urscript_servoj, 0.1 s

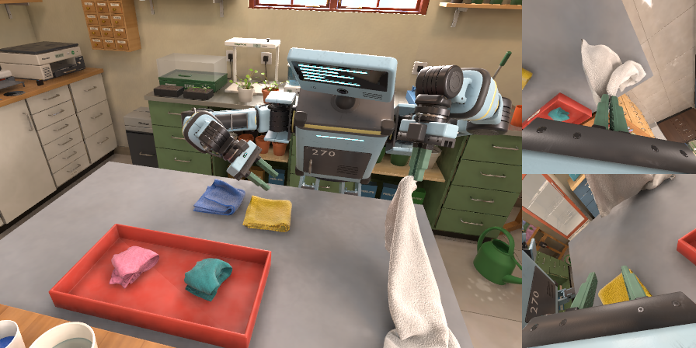R joints 125 64 -77 104 136 -68 -28, 502 -200 977, 0 81 -59, 90 -25 -35, 44. L joints 156 27 -88 75 -81 95 -2, 617 159 1113, 37 -6 -93, 73 64 25, 4. Torso joints 285. Base. Camera 1313 -57 1476, -85 -18 -50, -22 98 2
servoj([2.1895, 1.1184, -1.3511, 1.8126, 2.3655, -1.1873, -0.4869]) # right
rq_move(153) # right
servoj([2.7184, 0.4800, -1.5446, 1.3121, -1.4116, 1.6605, -0.0336]) # left
rq_move(245) # left
set_torso([0.285])
set_base([0.000, 0.000, 0.0000])

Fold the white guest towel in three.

servoj([2.1293, 1.1163, -1.3139, 1.7992, 2.4100, -1.1541, -0.6389]) # right
rq_move(146) # right
servoj([2.7692, 0.4503, -1.5138, 1.2708, -1.3787, 1.7208, -0.0477]) # left
rq_move(255) # left
